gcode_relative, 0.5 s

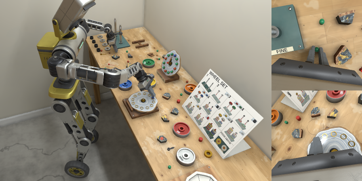R 562 -68 76, 56 -20 -80, -34 -94 0, 0. L 226 512 17, 29 3 -96, 8 -100 -1, 14. Base. Camera 541 -1175 1088, -6 74 -66, 99 10 2

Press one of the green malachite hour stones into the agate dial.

T1 G91 G1 X0.4 Y0.4 Z-13.4
T2 G91 G1 X0.0 Y0.0 Z0.0 A0.0 B0.0 C0.0 S0.0
